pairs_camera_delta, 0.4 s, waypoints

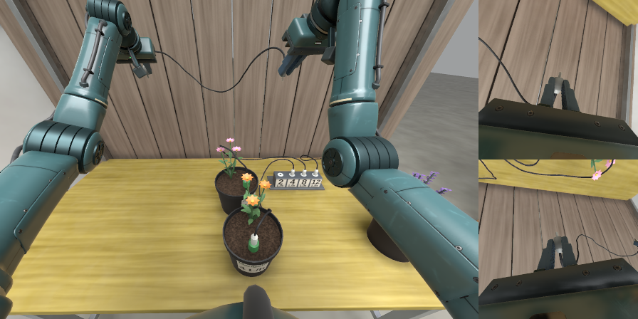R 131 -251 446, -30 22 93, -91 25 -35, 14. L -326 -311 553, -21 1 98, -97 15 -21, 14. Base. Camera 546, 0 -82 -58

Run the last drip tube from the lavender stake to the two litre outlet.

R: position x=+0 y=+0 z=-1 grip=-14 | L: position x=+0 y=+0 z=-1 grip=-14 | base forward=-12 left=-71 turn_left=-1.8
